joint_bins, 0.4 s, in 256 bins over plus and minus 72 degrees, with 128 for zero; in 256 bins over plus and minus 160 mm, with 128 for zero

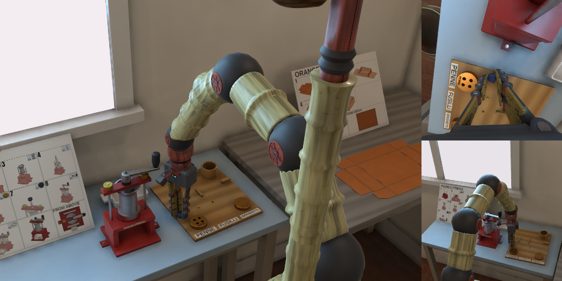R joints 13 35 34 74 0 36 68, 648 -141 37, -1 0 -100, 99 16 -1, 20. Torso joints 272. Camera -304 641 1118, 61 -57 -55, -67 -74 3

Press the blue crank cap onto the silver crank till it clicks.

128 119 127 134 128 131 129 0 128
